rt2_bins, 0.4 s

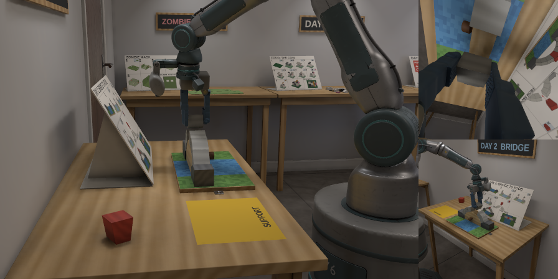R 254 -521 150, -7 -16 -99, 92 -38 0, 44. Camera 851 572 385, -51 -83 -23, -85 52 1

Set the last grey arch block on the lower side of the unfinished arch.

0 130 129 110 128 128 124 153
